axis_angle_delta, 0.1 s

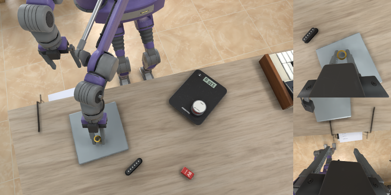R 349 -332 197, 0 0 -100, -22 -97 0, 80. L 619 -301 54, 40 -14 -90, -30 -95 2, 24. Camera 841 -186 900, -37 12 -92, 30 95 1

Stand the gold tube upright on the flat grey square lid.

right position: 0.0 0.0 0.0
left position: 0.0 0.0 -0.8; rotation: 0.05 0.09 1.00 0.5; gripper: 0.0
